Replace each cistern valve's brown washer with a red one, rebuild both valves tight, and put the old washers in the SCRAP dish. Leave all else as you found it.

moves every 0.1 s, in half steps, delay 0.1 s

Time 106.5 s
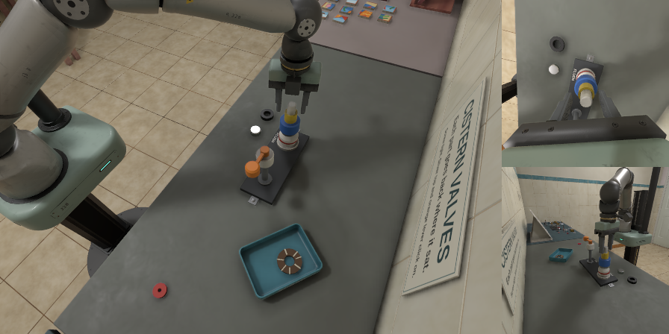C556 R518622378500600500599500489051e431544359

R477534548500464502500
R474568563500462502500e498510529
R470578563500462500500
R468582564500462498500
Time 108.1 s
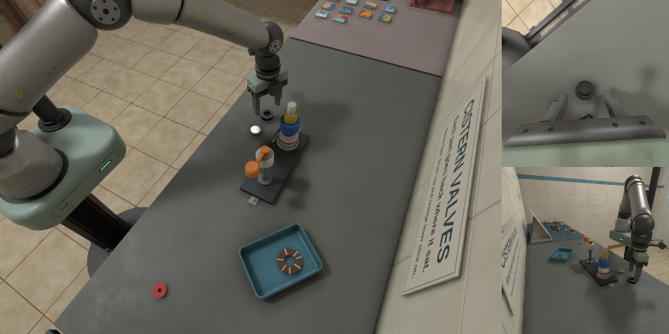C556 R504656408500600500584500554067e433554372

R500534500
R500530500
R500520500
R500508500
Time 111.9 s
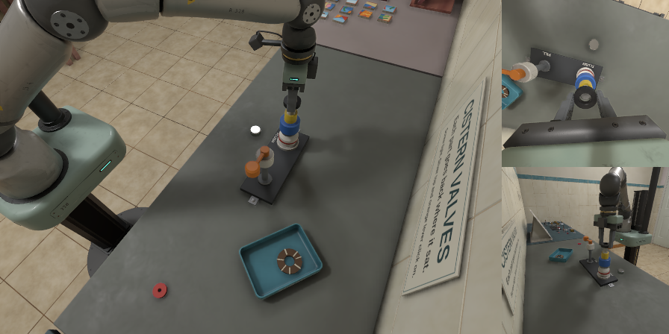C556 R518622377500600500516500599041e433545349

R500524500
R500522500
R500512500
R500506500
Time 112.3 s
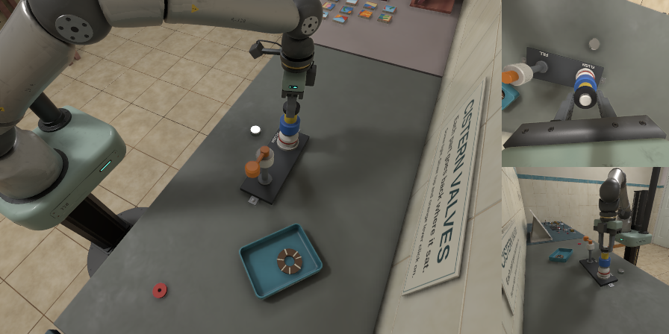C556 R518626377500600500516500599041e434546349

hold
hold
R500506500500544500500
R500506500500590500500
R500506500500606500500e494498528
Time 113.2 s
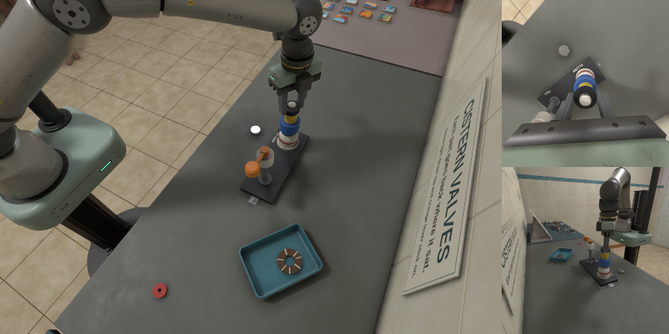C556 R518626377500600500596500528041e433545357

R500506498500608500500
R498504498500608500500
R498504498500608500500
R498504498500608502500e496504527
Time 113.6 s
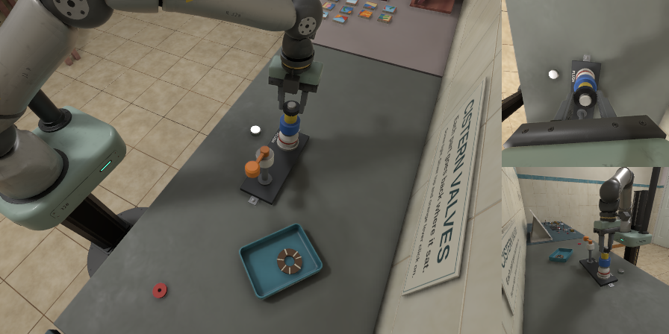C556 R518626377500600500587500450041e432545361

R498504498500608502500
R498504500500608500500
R498504500500608502500
R498504500500608502500
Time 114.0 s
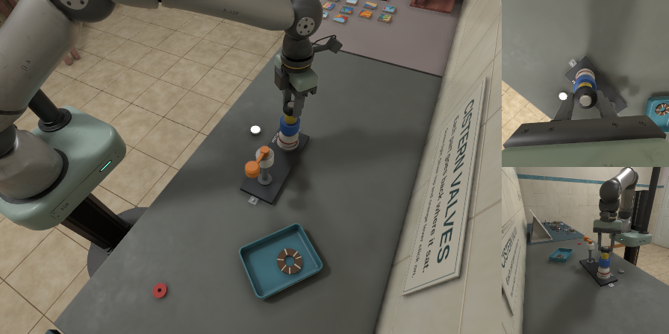C556 R518626377501600500533500406041e431546365

R496504501500608500500
R496504501500608500500
R496504501502608502500
R496504501502608502500e497510525
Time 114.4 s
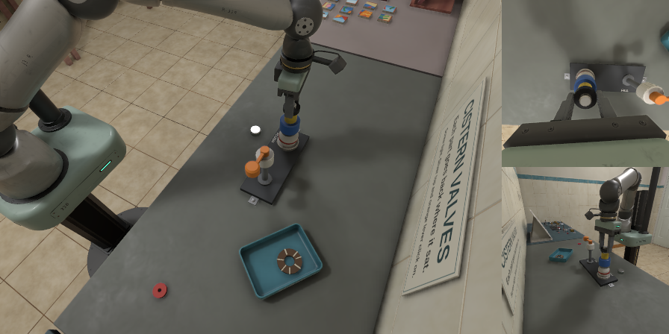C556 R518626377500600500446500416041e430547370

R496504501502608500500
R498504502500608500500
R498504502502608500500
R498504502502608500500
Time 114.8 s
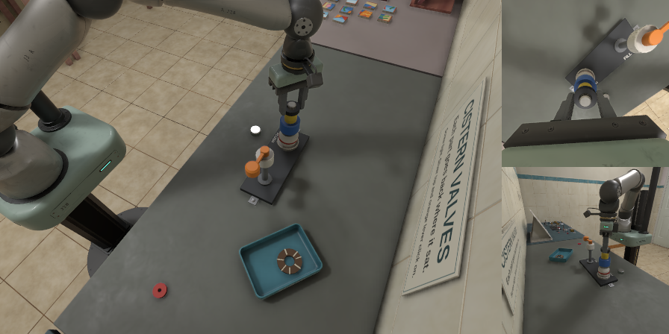C556 R518626377500600500402500481041e429550375

R498504502500608500500
R498504502500608500500
R498502502500608500500e497514523
R498502502500608500500
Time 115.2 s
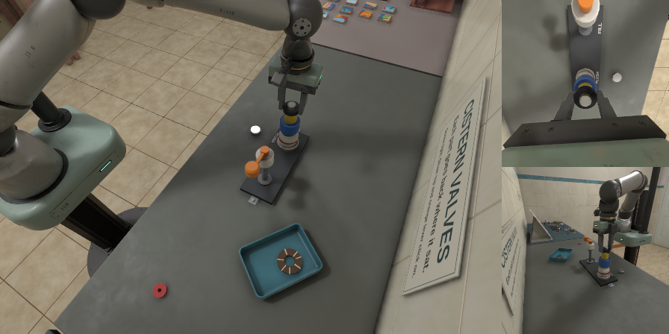C556 R518626377500600500418500558041e429552379

R498502502500600500500
R500502502500562500500
R500502502500522500500
hold
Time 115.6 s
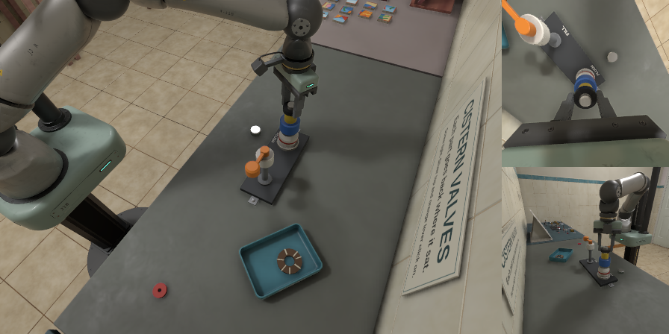C556 R518626377500600500454500589041e429554381

hold
R500502502500500500510
hold
hold
R500500498
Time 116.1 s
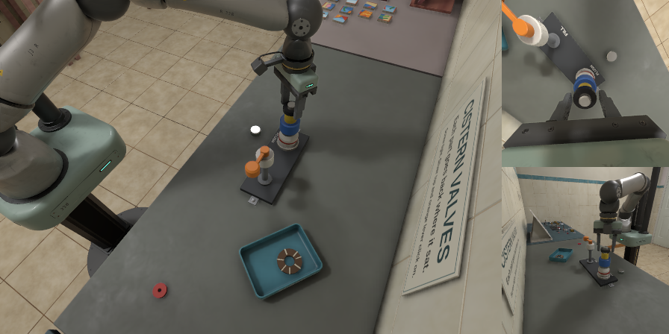C556 R518626377500600500455500589051e429554381

R500500498500492500500
R500500500500454500500
R500500500500416500500
R500498500500398500500e501490487
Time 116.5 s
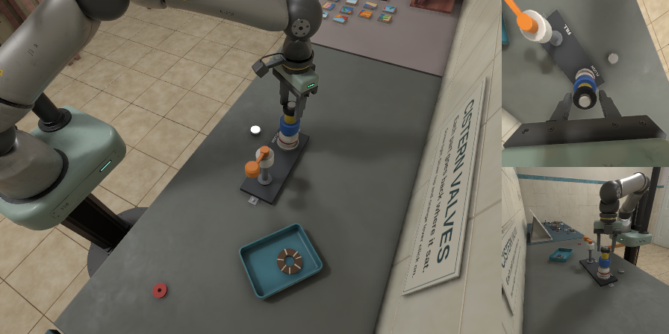C556 R518626377500600500442500581051e429553381

R500498500500394500500
R500500500500392500500
R500500498500394500500
R500500500500394500500
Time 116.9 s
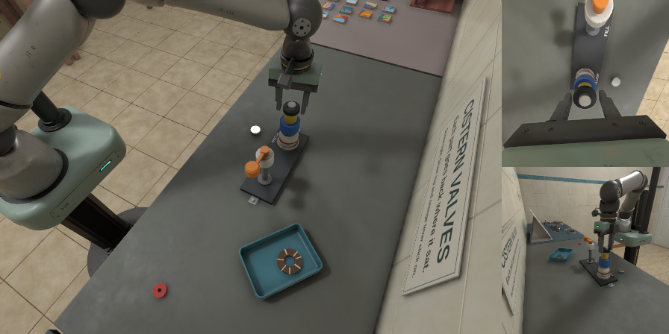C556 R518626377500600500400500506051e429550376

R500500500500394500500
R500500500500392500500e503492483
R500500500500392500500
R500500500500394502500
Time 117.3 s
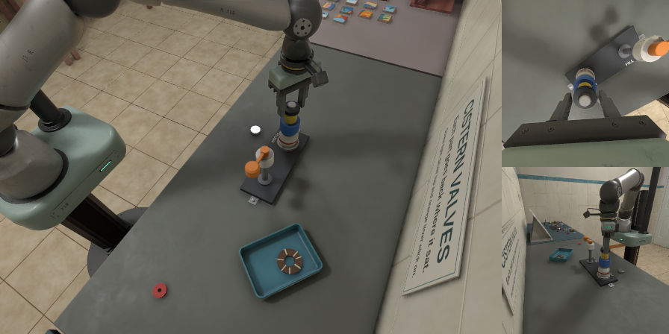C556 R518626377500600500427500432051e429548372

R500498500500394502500
R500500500500394500500
R500500500500394500500
R500500500500394500500
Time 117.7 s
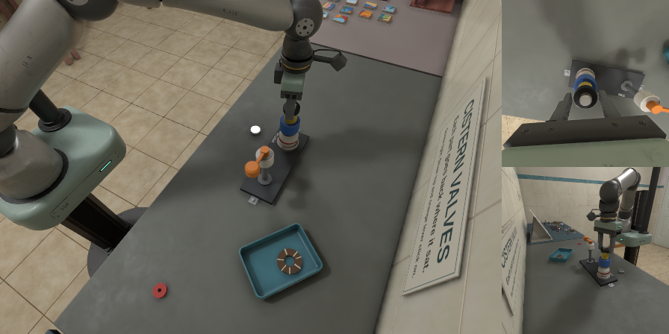C556 R518626377500600500499500400051e431546367

R500500500500394500500e503496485
R500500500500394500500
R500500500500394500500
R500500500500394500500
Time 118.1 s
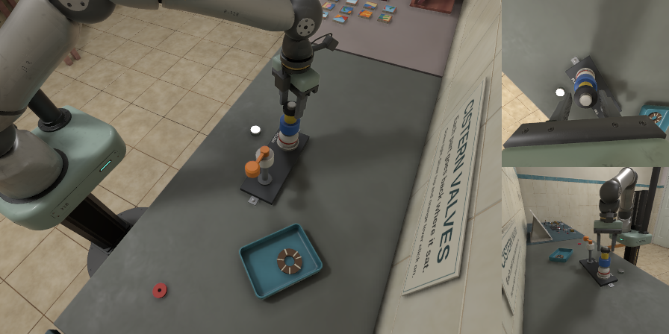C556 R518626377500600500571500430051e431546362

R500500500500394500500
R500500500500394500500
R500498500500394500500
R500498500500394500500
